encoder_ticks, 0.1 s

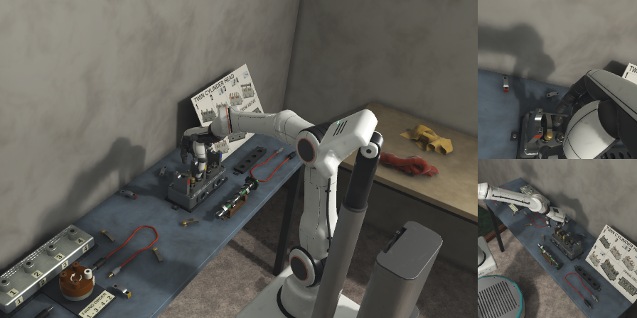R joints 16 5 111 2 31 -12, 643 -112 1015, 3 12 -99, 95 -30 0, 46, tips 22 20 177, 21 114 178, 9 61 103, -14 57 89, -31 56 80. Torso joints 478. Base. Camera -359 993 2146, 47 -66 -59, -77 -64 9
2226,2107,3310,2076,2406,1917,46,22,20,177,21,114,178,9,61,103,-14,57,89,-31,56,80,478,0,0,2048

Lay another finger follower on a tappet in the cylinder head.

2184,2066,3354,1874,2401,2211,47,22,20,177,22,113,178,9,61,105,-14,57,92,-30,56,82,478,0,0,2048
